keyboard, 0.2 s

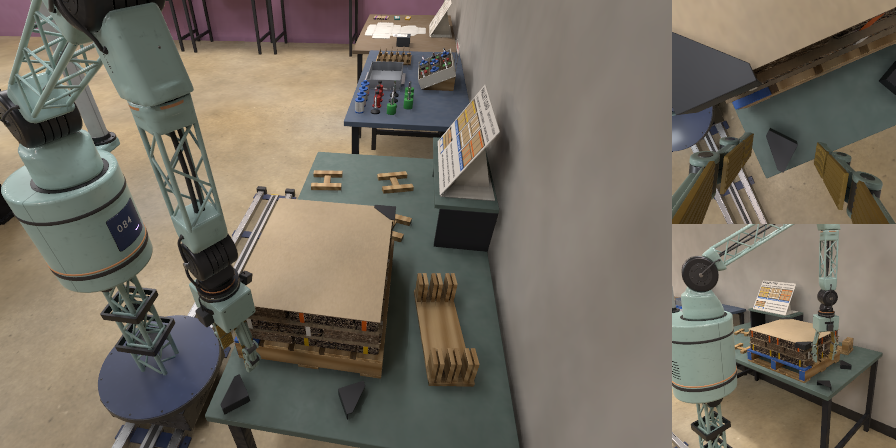R -267 880 592, -1 100 1, 75 1 -66, 89. Base. Camera 1055, -2 63 78, 100 3 0

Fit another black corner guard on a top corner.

> d1 f39 s2 e8
